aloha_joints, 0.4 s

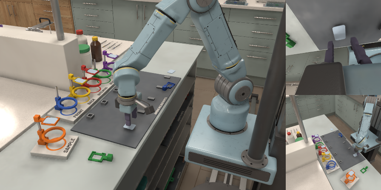R joints -42 23 0 118 -11 45 29, 379 282 952, 0 0 -100, 0 -100 0, 40. Torso joints 503. Camera 20 972 1529, 34 -79 -51, -92 -39 -2
[-0.728, 0.402, -0.006, 2.064, -0.198, 0.789, 0.510, 0.56, 0.503]

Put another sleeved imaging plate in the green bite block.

[-0.728, 0.407, -0.004, 2.068, -0.193, 0.778, 0.513, 0.56, 0.503]
